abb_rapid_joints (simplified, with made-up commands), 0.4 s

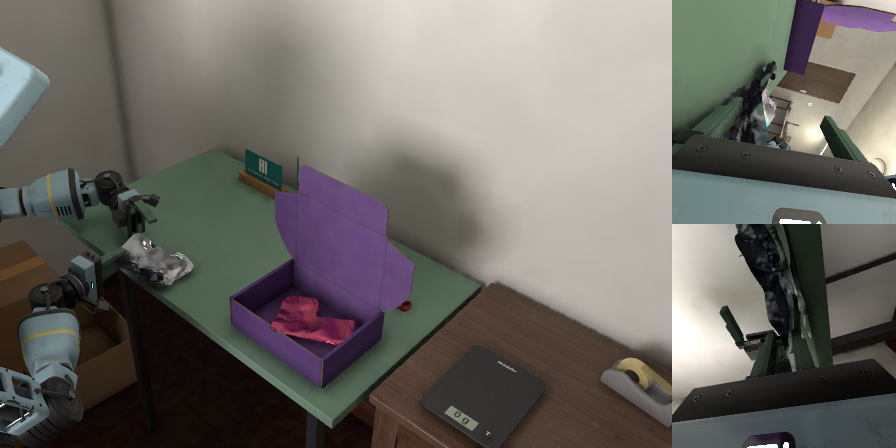R joints 60 -8 -83 82 -56 -53 1, 466 234 36, 86 51 -2, -7 8 -99, 22. L joints 54 44 -23 82 -55 68 7, 549 242 67, 22 -96 -19, 4 -18 98, 109. Torso joints 375. Base. Camera 279 -1079 1000, 42 71 -56, 87 -48 5
T_ROB_R: MoveAbsJ [60.0,-7.9,-82.7,82.1,-56.4,-53.2,0.7], v10, fine, tool0;
T_ROB_R: g_MoveTo 21.9;
T_ROB_L: MoveAbsJ [53.7,44.0,-22.6,82.2,-54.8,67.7,7.1], v10, fine, tool0;
T_ROB_L: g_MoveTo 109.0;
Set_torso [374.6];
Set_base [0.0,0.0,0.0];

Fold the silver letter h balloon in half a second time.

T_ROB_R: MoveAbsJ [60.6,-7.8,-83.3,81.8,-56.2,-53.7,1.4], v10, fine, tool0;
T_ROB_R: g_MoveTo 15.9;
T_ROB_L: MoveAbsJ [53.7,43.9,-22.8,82.0,-55.1,67.7,7.0], v10, fine, tool0;
T_ROB_L: g_MoveTo 109.8;
